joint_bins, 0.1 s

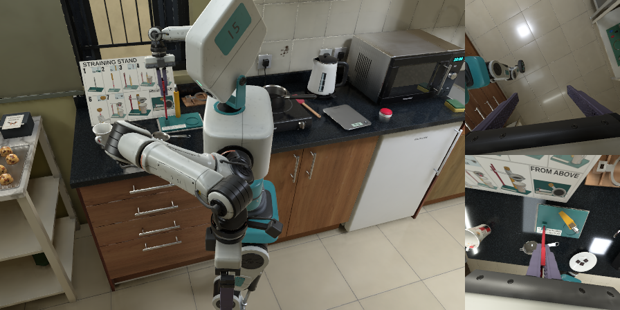R joints -14 118 8 85 -48 91 70, 382 -470 1097, -8 25 -96, -95 -32 0, 7. L joints 125 14 55 118 49 93 36, 55 520 1172, 0 0 -100, 0 100 0, 128. Torso joints 397. Base. Camera 55 937 1850, 0 -79 -62, -100 -2 3

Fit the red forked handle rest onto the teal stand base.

128 127 127 129 128 127 128 10 128 128 128 128 128 128 128 255 128 128 128 128
